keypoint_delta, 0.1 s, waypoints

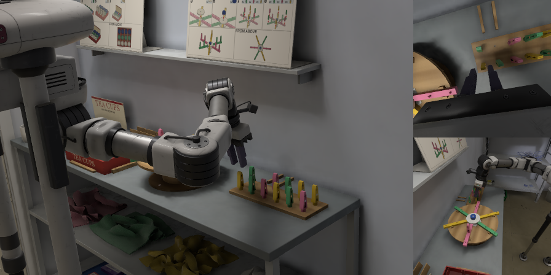R 52 543 1436, 18 97 17, 68 0 -73, 26. Base. Camera 642, -2 31 95, 100 7 0

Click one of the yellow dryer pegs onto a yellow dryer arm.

R500507500501501500501500500 B500500500
